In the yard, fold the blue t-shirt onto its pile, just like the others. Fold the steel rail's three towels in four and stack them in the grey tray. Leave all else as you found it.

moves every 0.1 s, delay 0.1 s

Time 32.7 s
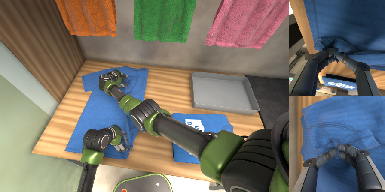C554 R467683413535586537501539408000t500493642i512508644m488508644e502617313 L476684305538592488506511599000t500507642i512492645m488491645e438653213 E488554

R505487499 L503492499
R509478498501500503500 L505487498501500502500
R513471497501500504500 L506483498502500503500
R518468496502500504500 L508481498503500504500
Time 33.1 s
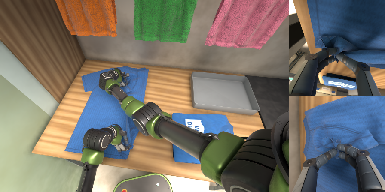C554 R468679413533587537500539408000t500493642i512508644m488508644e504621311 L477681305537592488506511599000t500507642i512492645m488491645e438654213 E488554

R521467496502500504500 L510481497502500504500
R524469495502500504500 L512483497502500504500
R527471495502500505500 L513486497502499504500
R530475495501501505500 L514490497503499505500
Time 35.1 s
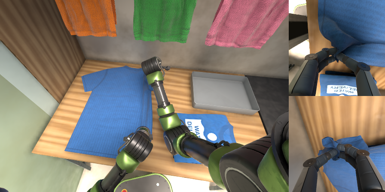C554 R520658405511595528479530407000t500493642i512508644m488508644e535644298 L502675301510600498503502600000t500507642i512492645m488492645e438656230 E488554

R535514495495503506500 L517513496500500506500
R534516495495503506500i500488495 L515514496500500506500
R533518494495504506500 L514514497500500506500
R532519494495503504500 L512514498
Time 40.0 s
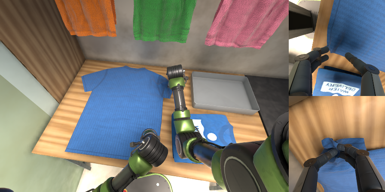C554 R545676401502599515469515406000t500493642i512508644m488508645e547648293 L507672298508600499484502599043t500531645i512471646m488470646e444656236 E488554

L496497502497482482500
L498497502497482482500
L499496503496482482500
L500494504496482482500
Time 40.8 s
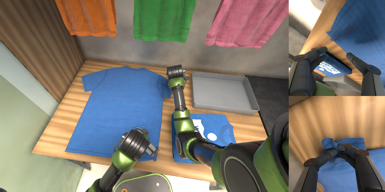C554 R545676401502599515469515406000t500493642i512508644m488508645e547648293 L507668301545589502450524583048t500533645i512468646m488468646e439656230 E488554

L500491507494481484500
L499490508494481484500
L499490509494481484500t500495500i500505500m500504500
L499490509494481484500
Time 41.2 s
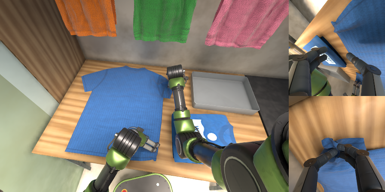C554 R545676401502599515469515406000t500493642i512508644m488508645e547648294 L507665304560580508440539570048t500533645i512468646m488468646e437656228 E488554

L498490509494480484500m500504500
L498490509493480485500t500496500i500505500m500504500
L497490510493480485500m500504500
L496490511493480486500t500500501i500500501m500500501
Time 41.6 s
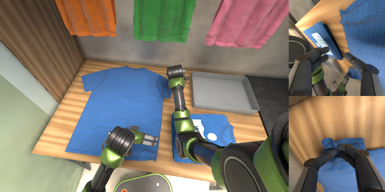C554 R545676401502599515469515406000t500493642i512508644m488508645e547648294 L507662307571569517434555552038t500528645i512473646m488472646e437656226 E488554

L496491511493480486500t500496499i500503499m500503499
L495491511493480486500t500499500i500501500m500502500
L495492511492480486500t500496499i500504499m500503499
L494492511492480486500t500500501i500500501m500501501
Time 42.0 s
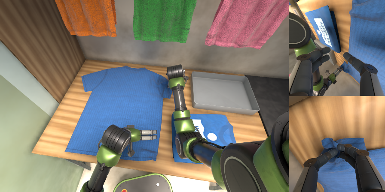C554 R545676401502599515469515406000t500493642i512508644m488508645e547648293 L506659311576559528435568532032t500525645i512476646m488475646e437655225 E488554

L494492511491480486500
L493493511491480487500i500499500
L493494511491480487500t500501500
L493496510491480488500
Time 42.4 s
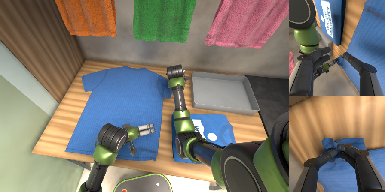C554 R545676401502599515469515406000t500493642i512508644m488508645e547648294 L504656315577551540441580511032t500525646i512476647m488476647e437655224 E488554

L492497510490479488500
L492497510490479488500
L492497510490479488500
L491498509490480488500
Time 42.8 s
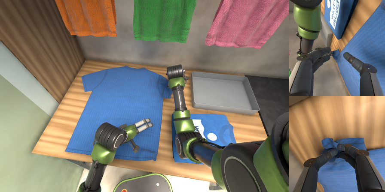C554 R545676401502599515469515406000t500493642i512508644m488508645e547648294 L502655319572546552453587489032t500525646i512476646m488476647e437655224 E488554

L491499508489480489500
L491500507489480489500
L492501507489479490500
L492502506489479490500
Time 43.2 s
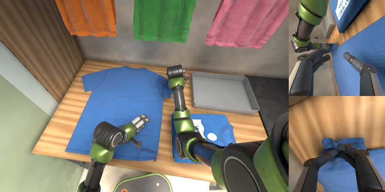C554 R545676401502599515469515406000t500493642i512508644m488508645e547648294 L499654323565544562469590469032t500525646i512476646m488476647e438655224 E488554

L491503505488479490500
L492504503488480490500
L492504502488480490500
L492505501487480491500
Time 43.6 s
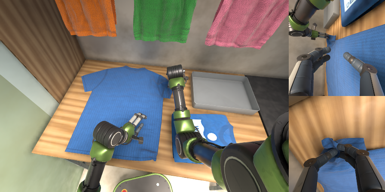C554 R545676401502599515469515406000t500493642i512508644m488508645e547648294 L496655325554546570488587453032t500525646i512476646m488476647e438655224 E488554

L492506500487480491500
L493507499487480491500
L495508498487479491500
L496509497487479492500
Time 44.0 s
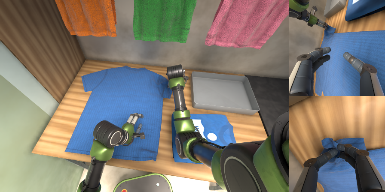C554 R545676401502599515469515406000t500493642i512508644m488508645e547648294 L493658326543551574509580440032t500525646i512476646m488476647e438655225 E488554

L497509497486480492500
L498509495486480492500
L498510493486480492500
L499510491485480493500
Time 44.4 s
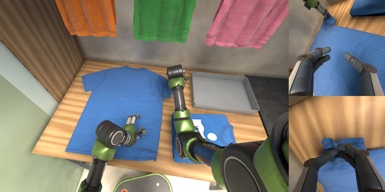C554 R545676401502599515469515406000t500493642i512508644m488508645e547648294 L492661325530560574530568433032t500525646i512476646m488476647e438656226 E488554

L499511490485480493500
L499510489485481493500
L500511488485481494500
L502511486484481494500
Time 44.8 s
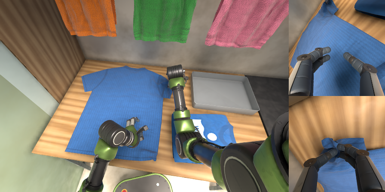C554 R545676401502599515469515406000t500493642i512508644m488508645e547648294 L491665322519570569550554432032t500525646i512476646m488476647e438656226 E488554

L504511485484481494500
L505511483484480494500
L506510482484480495500
L507510481483481495500
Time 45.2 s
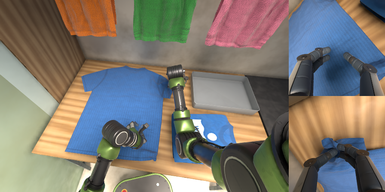C554 R545676401502599515469515406000t500493642i512508644m488508645e547648293 L492668318510580559567538437032t500525646i512476646m488476647e439656227 E488554

L509509481483481495500
L511509480483481495500
L512508478483481496500
L514507477483482496500
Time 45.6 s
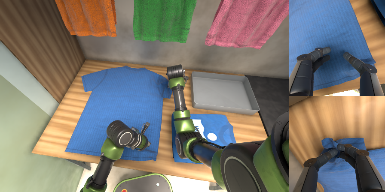C554 R545676401502599515469515406000t500493642i512508644m488508645e547648294 L494672311503590544582523447032t500525646i512476646m488476647e439656229 E488554

L515506476482482496500
L517506476482482496500
L519505475482482496500
L522504474482482497500
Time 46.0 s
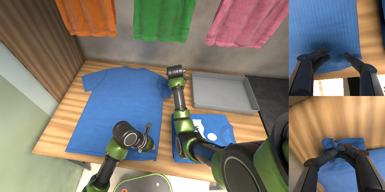C554 R545676401502599515469515406000t500493642i512508644m488508645e547648294 L499675304499596526592511462032t500525646i512476646m488476647e440656231 E488554

L523503474482483497500
L522503477484486497500
L518502481488489498500
L511500488492493498500
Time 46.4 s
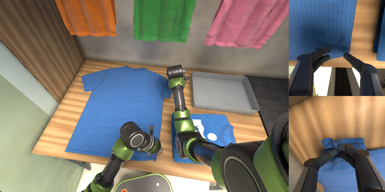C554 R545676401502599515469515406000t500493642i512508644m488508645e547648293 L506676295499600507598502479032t500525646i512476646m488476647e441656233 E488554

hold
hold
L500500499500500500500
hold
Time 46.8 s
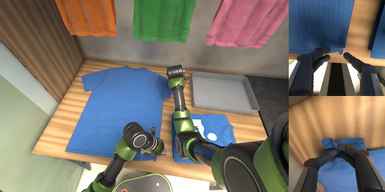C554 R545676401502599515469515406000t500493642i512508644m488508645e547648293 L509676292500600500599500485032t500525646i512476646m488476647e442656234 E488554

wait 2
L500502501
L500505504
L500509508
L501512510500500501500
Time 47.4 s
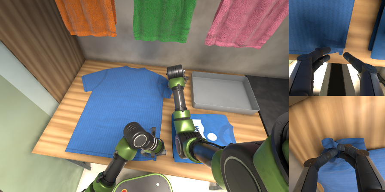C554 R545676401502599515469515406000t500493642i512508644m488508645e547648294 L509677293500600500599500485032t500525646i512476646m488476647e442656234 E488554

L501515511
L501516510
L500518506501500501500
L500519503
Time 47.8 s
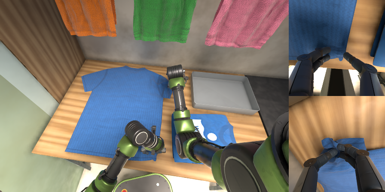C554 R545676401502599515469515406000t500493642i512508644m488508645e547648293 L509681296499600500599501485032t500525646i512476646m488476647e443656235 E488554

L500517500
L500514499
hold
L499504499
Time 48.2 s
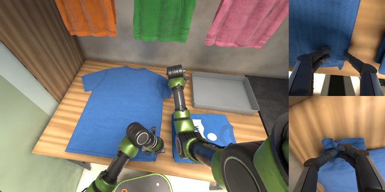C554 R545676401502599515469515406000t500493642i512508644m488508645e547648293 L510687297498600500599502485032t500525646i512476646m488476647e442656235 E488554

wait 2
L499503499t500499500i500499501
L498503499t500495499i500502500m500503500
Lt500489496i500507498m500508498
L497503499t500483493i500512496m500513496
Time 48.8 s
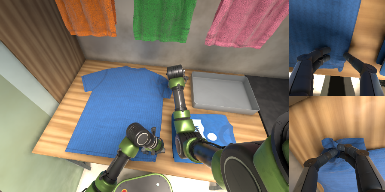C554 R545676401502599515469515406000t500493642i512508644m488508645e547648294 L509687298498600501599502485030t500524645i512477646m488476646e442656235 E488554

L497503499t500481492i500515495m500516495
L497502499t500485494i500513496m500513496
Lt500492498i500509498
L498500499i500507499m500507499
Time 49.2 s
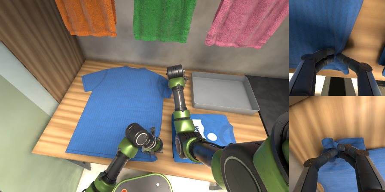C554 R545676401502599515469515406000t500493642i512508644m488508645e547648293 L508688298498600501599502485001t500507639i512489642m488490642e442656234 E488554

L497500499t500494499m500506499
Lt500492497i500508498m500508498
L496501500t500489496i500510497m500510497
L496501500t500488495i500511496m500511496
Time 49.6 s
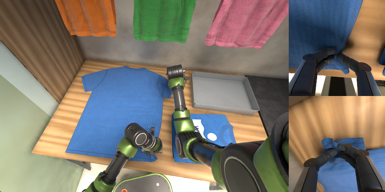C554 R545676401502599515469515406000t500493642i512508644m488508645e547648294 L508688298499600501599501485000t500507641i512490643m488491643e442656234 E488554

L496501500
L496501500t500487494i500512496m500511496
hold
hold
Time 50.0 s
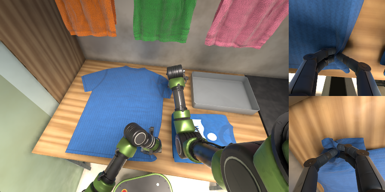C554 R545676401502599515469515406000t500493642i512508644m488508645e547648294 L507688298499600501599501485000t500507641i512491644m488491644e441656233 E488554

Lt500486493i500512495m500512495
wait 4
R498494499 L498499499500500499500
R496490499501500499500 L498496499499500498500
R492483500502499499500 L496492499499500495500
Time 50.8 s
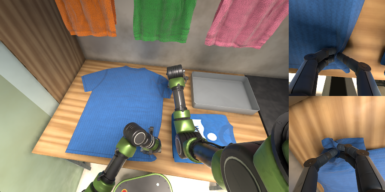C554 R545676401502599515469515406000t500493642i512508644m488508645e547648294 L507688298499600501599501485000t500508641i512491644m488492644e441656233 E488554

R487480500503499499500 L496488499499500494500
R483478501504498499500 L494486500499500493500
R480478502504498498500 L493486500499500492500
R478480502504498497500 L492486500499500492500
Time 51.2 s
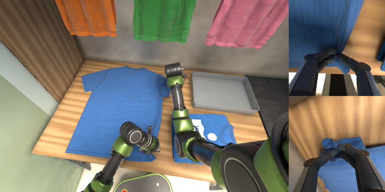C554 R542671401503598518471518406000t500493642i512508644m488508645e545647294 L506685298504600499599496485000t500507641i512491644m488491644e441656232 E488554

R476481502504498495500 L491487500499500492500
R475484502504498495500 L490488501499500492500
R474485502504498494500 L489489501499500492500
R473487502504498495500 L488490501499500493500t500485493
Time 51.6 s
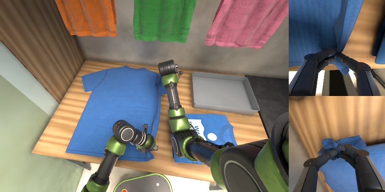C554 R535665403507597522474523406000t500493642i512508644m488508645e542647295 L503681298514599498598486485000t500507641i512491644m488491644e440656230 E488554

R472489502504498494500 L488491500499500493500
R471492503504499494500 L488493500499500493500
R471495503503499494500 L489495500499500492500
R470497503503498494500 L489496501499500492500m500513494
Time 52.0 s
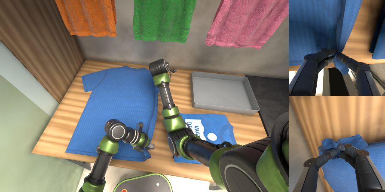C554 R526661404513596526477528407000t500493642i512508644m488508645e538646296 L500678299522598497596478485000t500507642i512491645m488491645e440656228 E488554

R470499503502498493500 L489497501499500492500
R470500503502498493500 L488498501499500492500
R470500503502498493500 L488498501499500492500
R470501502502498493500 L488499501499500492500
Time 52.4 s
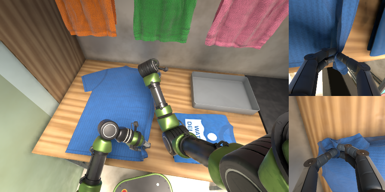C554 R517661405519594529481532407000t500493642i512508644m488508645e533644298 L496677299531595496594469485000t500507642i512491645m488491645e440656226 E488554

R470500502502498493500 L489499501499500492500i500513494
R471501503502498492500 L489499501499500492500
R471502503502498492500 L489499500499500492500
R471503503502497492500 L489500500499500492500
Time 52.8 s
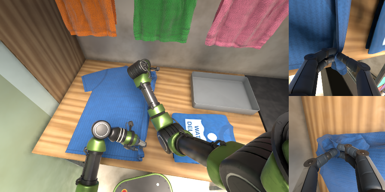C554 R507661407526591531486535408000t500493642i512508644m488508645e528642299 L493676300539592494591460486000t500507642i512491645m488491645e441655224 E488554

R471505503501497493500 L489502500499500493500
R471507503500498493500 L490503501499500494500
R472510503500498493500 L490504501499500494500
R474512502500498493500 L490505501499500494500
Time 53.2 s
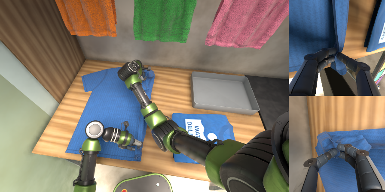C554 R498663408533588533492537408000t500493642i512508644m488508645e522639301 L489677300547588493587453487000t500507642i512491644m488491645e441655223 E488554

R475514502500498493500 L490506501499500494500
R476515502500498493500 L491506500499500494500
R476517502500498493500 L492506500499500494500
R477517502500498493500 L492507500499500494500
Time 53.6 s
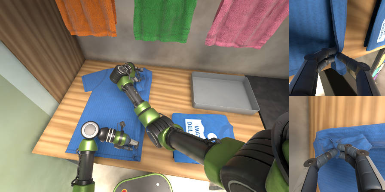C554 R490667409540586533497538407000t500493642i512508644m488508645e516635304 L486678301553585492584447487000t500507642i512491644m488491644e442655223 E488554

R478519502499499494500 L492507500499500495500
R479519502499499494500 L492508501500500495500
R481521502499499495500 L493508501500500495500
R482522502499499495500 L494508501500500495500
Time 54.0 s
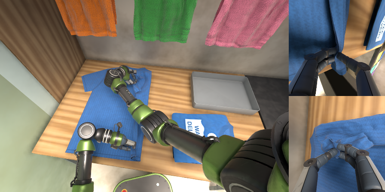C554 R483673410546583533501537407000t500493642i512508644m488508645e510629307 L484681301558581491580441488000t500507642i512491644m488491644e443655223 E488554

R484523502499500495500 L495508500499500495500
R487520501499500496500 L496507500499500496500
R491516500499500497500 L497506499499500497500
L499504499
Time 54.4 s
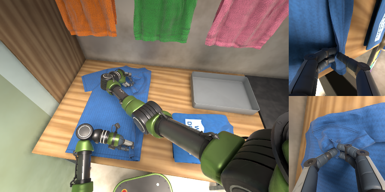C554 R477681411551580532503536407000t500493642i512508644m488508645e503618313 L482683302563577490577437488000t500507642i512491644m488491644e444655223 E488554

R499504498 L500502499
hold
hold
hold
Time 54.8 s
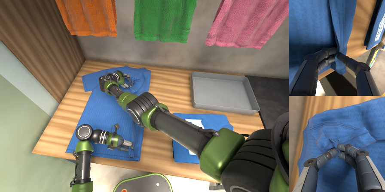C554 R476683411552579532504535406000t500493642i512508644m488508645e499611316 L482684301564576490576435489000t500507642i512491644m488491644e444655223 E488554

hold
hold
R502498499
hold
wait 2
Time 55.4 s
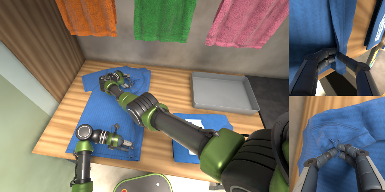C554 R476683411552580532504535406000t500493642i512508644m488508645e499611316 L482684302564576490576436489000t500507642i512491644m488491644e444655223 E488554

hold
R501500499 L498500500
R500501499 L495501500
R500501498e496490505 L492501501
Ri500488495e498498501 L492501501i500512495
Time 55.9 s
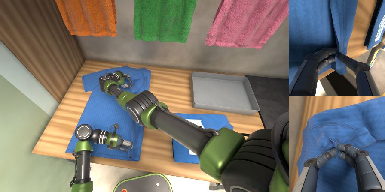C554 R476684412552580532504535406000t500493642i512508644m488508645e499610317 L481685302564576490576436489000t500507642i512491644m488491644e444655224 E488554

R500500497t500507496i500494497m500494497e498495502 L494500501t500493496i500506497m500506497
Rt500492501i500507501m500507501e494486506 L496499500t500508502i500493501m500493501
R500498498t500482503i500516502m500516502 Lt500518503i500485502m500485502
R500497498t500480503i500518502m500518502e498496502 L498498499t500520504i500484502m500483502
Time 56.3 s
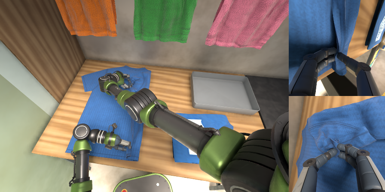C554 R475684411552580532504535406003t500490642i512510645m488510645e497607318 L478684302564576490576436489004t500510642i512489645m488489645e444656224 E488554

R500497498t500487503i500512502e502507497 L498498500t500513502m500488501
Rt500495501m500509501 L498498500
Rm500506500 L498499500t500501500
Rm500505501 L498499500i500496501m500497501
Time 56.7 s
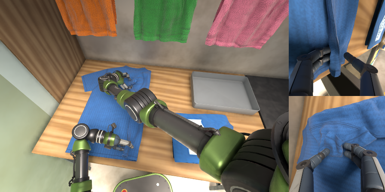C554 R475683411552580532504535406034t500474646i512525647m488525646e497607318 L478684302564576490576436488033t500526645i512477646m488476646e444656225 E488554

R501498499 L498498500m500497501
Rm500503501 Lm500497501
R500497499m500502501 L499498500m500497501
R500497498 L498498500i500497500
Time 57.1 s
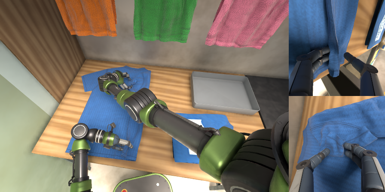C554 R475683411552580532504535406035t500474646i512525647m488528647e497607318 L477683302564576490576436489034t500526645i512475647m488475647e444656225 E488554

R497495498500499500500m500501500 L496498500
R494491497m500499500e494490503 L493498500
R489485497e494492499 L487497501m500499500
R485480496m500498500e493494498 L483495502i500501500m500501500
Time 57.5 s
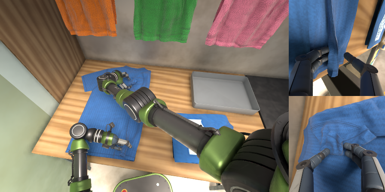C554 R473682411552580532504535406035t500474646i512525647m488528647e496606318 L475683303564576490576436489036t500526645i512473647m488474647e444656225 E488554

R485478495m500498500 L483494502
R489478493500501501500 L489495501i500502500
R495483494
R499489495
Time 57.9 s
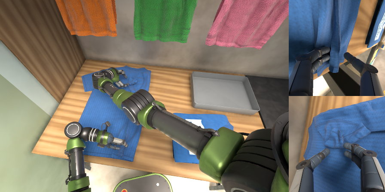C554 R468675410551580532504535406034t500474646i512525647m488526647e495607316 L470681303564576490575435489035t500526645i512474647m488474647e445656228 E488554

hold
hold
hold
hold
R506496492500501503500 L501499499501499502500
